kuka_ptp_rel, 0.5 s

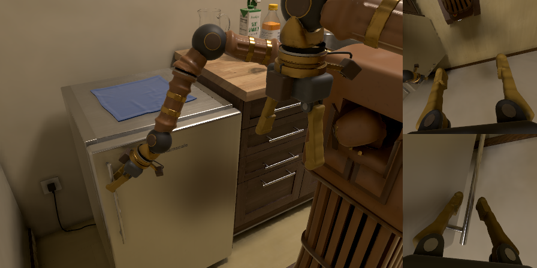R joints 111 24 10 84 43 29 -45, 626 -419 748, 61 -35 -71, 50 87 0, 29. L joints 123 18 89 88 120 100 -108, 424 44 1083, 0 0 -100, 0 100 0, 100. Torso joints 297. Camera 744 334 1343, -42 -75 -51, -87 49 0

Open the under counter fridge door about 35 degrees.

R: PTP_REL {A1 -0.35, A2 -0.79, A3 -0.45, A4 -0.72, A5 1.36, A6 -0.21, A7 -0.43}
R: GRIP(0.0)
